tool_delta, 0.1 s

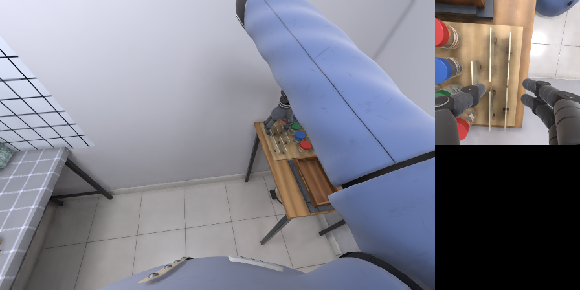R 331 775 705, 0 100 -2, -99 0 -13, 64, tips 0 -51 177, 15 36 178, -15 36 178. Base. Camera 878, 0 79 61, 100 0 0

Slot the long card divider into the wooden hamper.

R491499507500498500479t500512500i500488500m500488500 B500500500
